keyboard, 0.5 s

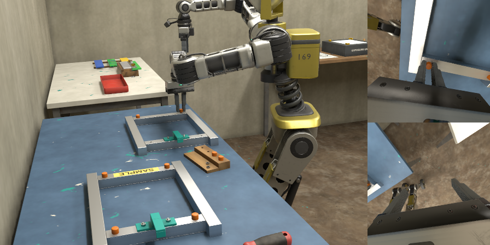R -6 304 2050, 0 100 0, 9 0 100, 110. L -35 485 1695, 0 100 1, -97 0 -25, 14. Base. Camera 533, -1 31 95, 100 5 0

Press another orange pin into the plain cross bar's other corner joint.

L> r5 x14
